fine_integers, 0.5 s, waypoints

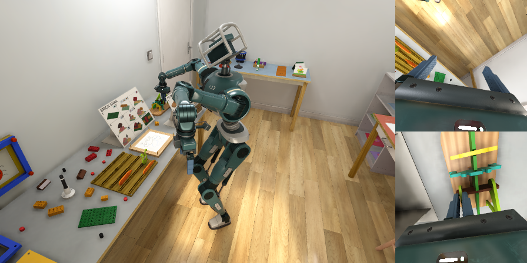R 311 -604 84, -2 2 -100, 81 -59 -3, 8. L 390 546 363, 0 0 -100, 0 100 0, 110. Base. Camera 545 1190 932, -25 -80 -55, -96 28 3
31080,-60408,8449,-27768,-14180,182,774,38993,54572,36350,-11,-31414,1,11000,0,0,0

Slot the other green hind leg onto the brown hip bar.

31236,-60556,8353,-27697,-14202,174,1561,38993,54556,36347,-9,-31416,0,11000,-14,4,-3
